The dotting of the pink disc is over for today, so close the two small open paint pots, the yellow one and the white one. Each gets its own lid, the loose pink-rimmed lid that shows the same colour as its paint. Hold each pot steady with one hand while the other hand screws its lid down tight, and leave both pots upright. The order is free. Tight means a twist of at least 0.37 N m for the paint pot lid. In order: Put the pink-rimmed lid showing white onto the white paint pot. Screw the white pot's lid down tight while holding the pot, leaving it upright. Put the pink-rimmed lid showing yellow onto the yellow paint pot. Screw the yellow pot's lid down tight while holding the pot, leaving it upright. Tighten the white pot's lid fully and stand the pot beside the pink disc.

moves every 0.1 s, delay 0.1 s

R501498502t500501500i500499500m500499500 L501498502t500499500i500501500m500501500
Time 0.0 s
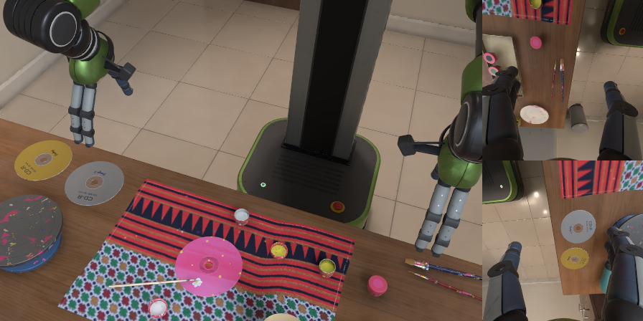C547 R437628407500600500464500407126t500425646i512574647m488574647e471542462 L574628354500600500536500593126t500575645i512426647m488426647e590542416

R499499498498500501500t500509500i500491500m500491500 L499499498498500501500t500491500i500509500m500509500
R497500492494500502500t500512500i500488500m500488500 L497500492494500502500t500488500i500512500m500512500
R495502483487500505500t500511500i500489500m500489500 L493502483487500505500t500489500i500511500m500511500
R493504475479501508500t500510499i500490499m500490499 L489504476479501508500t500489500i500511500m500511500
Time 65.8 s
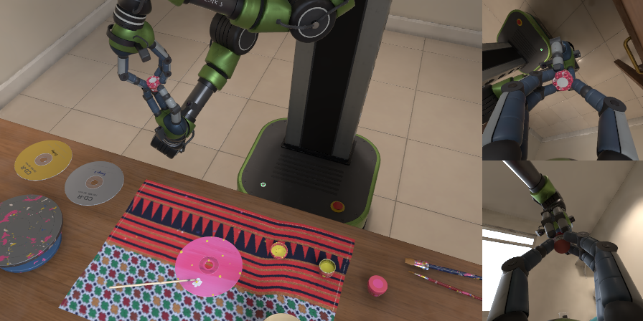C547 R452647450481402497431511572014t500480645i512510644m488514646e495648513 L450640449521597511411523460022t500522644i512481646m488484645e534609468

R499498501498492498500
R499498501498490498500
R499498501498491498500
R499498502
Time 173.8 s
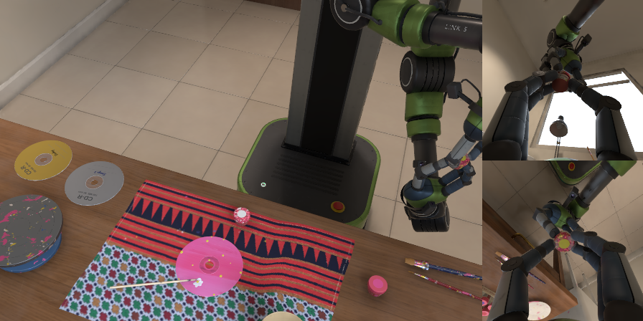C547 R601640392502599515577489563022t500481644i512520646m488520646e560598460 L601646393513402485401487494015t500516644i512485646m488482646e610648469

hold
hold
hold
hold
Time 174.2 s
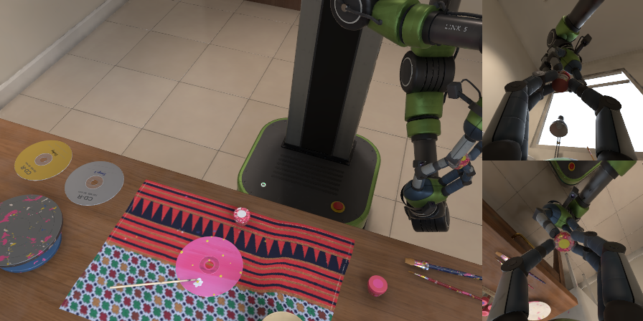C547 R601640392502599515577489563022t500481644i512520646m488520646e560598460 L601646393513402485401487494015t500516644i512485646m488482646e610648469

hold
hold
hold
hold
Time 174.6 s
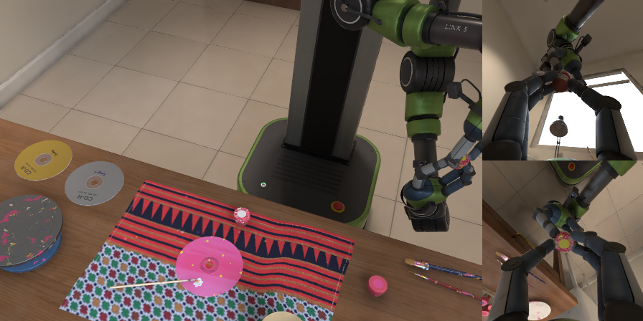C547 R601640392502599515577489563022t500481644i512520646m488520646e560598460 L601646393513402485401487494015t500516644i512485646m488482646e610648469

hold
hold
hold
hold
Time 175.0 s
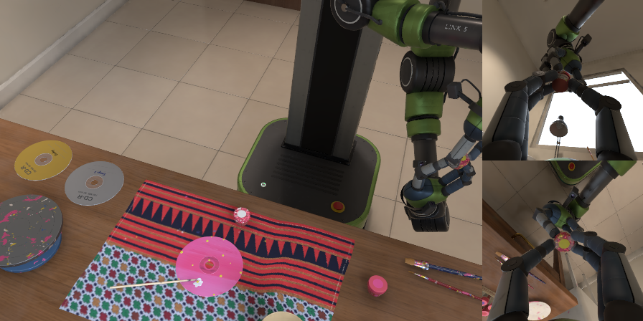C547 R601640392502599515577489563022t500481644i512520646m488520646e560598460 L601646393513402485401487494015t500516644i512485646m488482646e610648469

hold
hold
hold
hold
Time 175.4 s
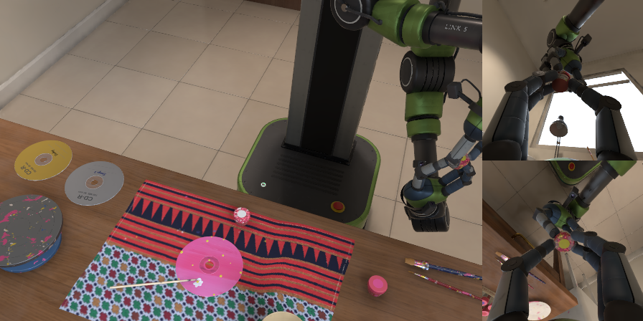C547 R601640392502599515577489563022t500481644i512520646m488520646e560598460 L601646393513402485401487494015t500516644i512485646m488482646e610648469

hold
hold
Rt500514494i500489496m500486495
Rt500506498i500496499m500494498
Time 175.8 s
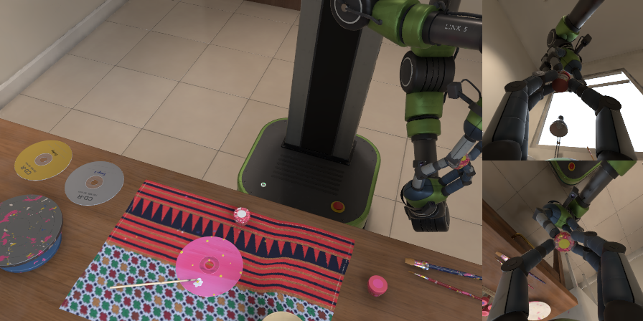C547 R601640392502599515577489563022t500481644i512520646m488520646e560598460 L601646393513402485401487494015t500516644i512485646m488482646e610648469

Rt500499500i500501500m500501500
Rt500498500i500502500m500502500
Rt500497500i500504500m500503500
Rt500497500i500505500m500503500
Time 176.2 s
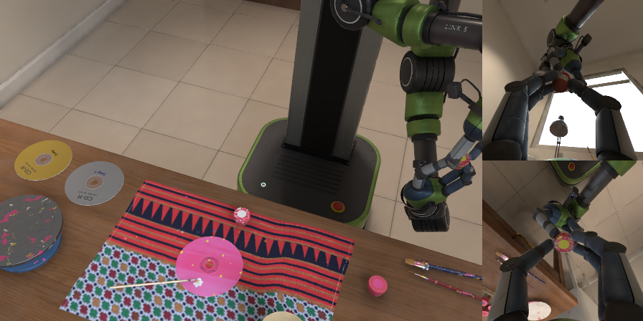C547 R601640392502599515577489562027t500478644i512521645m488523647e560598460 L601646393513402485401487494015t500515644i512485646m488482646e610648469

Rt500495500i500508501m500505500
Rt500495501i500509502
Ri500509502
Ri500507502m500501500 Lt500485494i500514495m500515495
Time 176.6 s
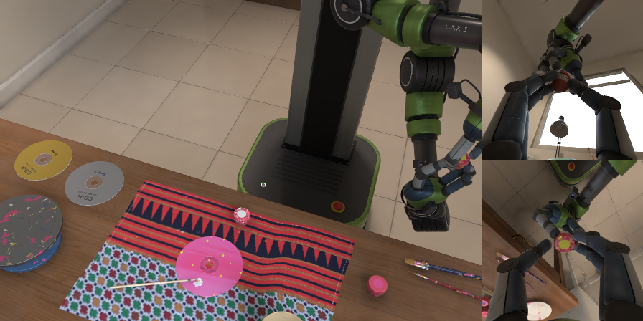C547 R601640392502599515578489562037t500473645i512527646m488527647e560598460 L601646393513402485401488493015t500515644i512485646m488482646e610648470

Ri500502500
R500499501500499499500i500498500
R500499501500496498500i500496499
R500500500501489496500i500497500
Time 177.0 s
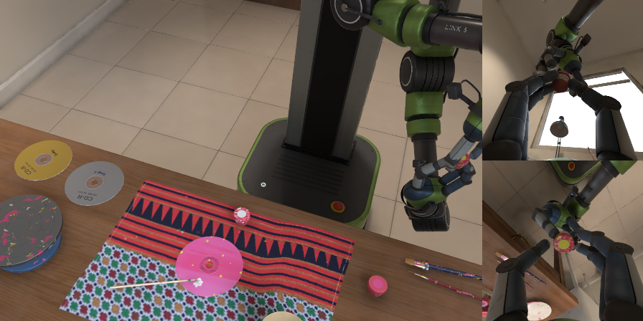C547 R602640392502599515577489562040t500472645i512530647m488528647e560598460 L601646393513402485401488493015t500516644i512485646m488482647e610648470

R500500500501479494500
R500500500501470492500 Lt500484493
R500500500501464492500
R500500500500461493500 Lt500483493i500515494m500516494
